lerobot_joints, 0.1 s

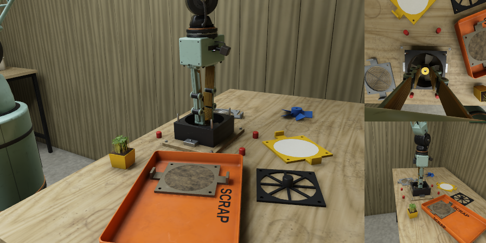R joints 53 35 118 -1 27 44, 427 -532 82, 0 0 -100, -99 11 0, 33. Torso joints 148. Base. Camera -371 -1000 408, 77 53 -35, 55 -83 -5
{"j1.pos": 53.1, "j2.pos": 35.3, "j3.pos": 118.1, "j4.pos": -0.6, "j5.pos": 26.6, "j6.pos": 44.0, "grip.pos": 19, "t1.pos": 147.9, "forward.pos": 0.0, "left.pos": 0.0, "turn_left.pos": 0.0}

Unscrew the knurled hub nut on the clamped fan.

{"j1.pos": 53.1, "j2.pos": 35.4, "j3.pos": 117.9, "j4.pos": -0.6, "j5.pos": 26.7, "j6.pos": 64.9, "grip.pos": 19, "t1.pos": 147.9, "forward.pos": -0.1, "left.pos": -0.1, "turn_left.pos": 0.0}
